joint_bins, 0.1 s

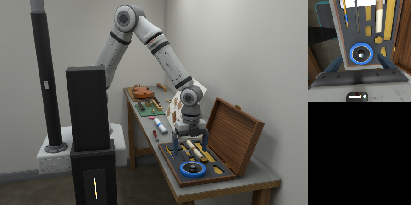R joints 126 27 117 0 36 -129, -210 -375 102, 0 0 -100, 4 -100 0, 109. Torso joints 551. Base. Camera -1103 -69 582, 94 -17 -29, -19 -98 -1

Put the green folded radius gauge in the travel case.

123 125 138 128 121 133 252 128 128 128 128
